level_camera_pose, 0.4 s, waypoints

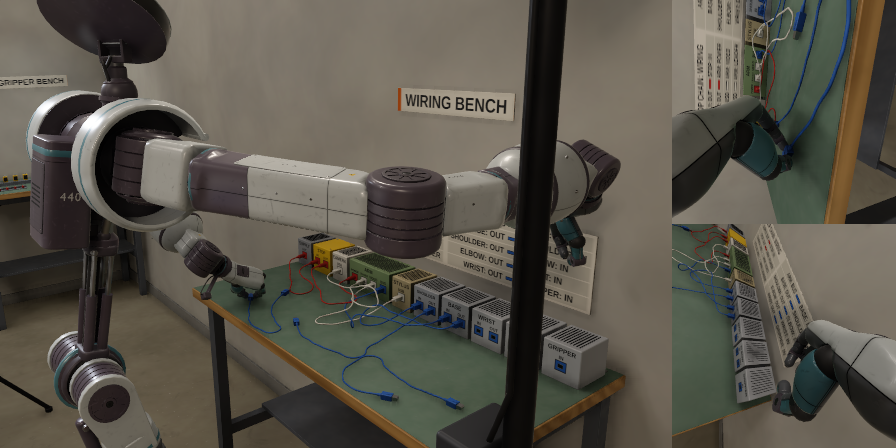R 488 435 1234, 20 98 -1, 4 0 100, 14, tips 24 34 133, 26 83 136, 9 55 93. L -278 716 1778, -8 71 70, -99 1 -12, 1, tips 21 -43 152, 24 -74 154, 9 -56 79. Base. Camera 739, 0 27 96, 100 2 0
R622609559520598499504500600014t500500500i500500500m500500500 L431679694492571570401501488001t500500500i500500500m500500500 B500500500

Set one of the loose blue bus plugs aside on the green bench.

Rt500499500i499499500 L431680694492571570401501488000t502488496i502511497m500500501
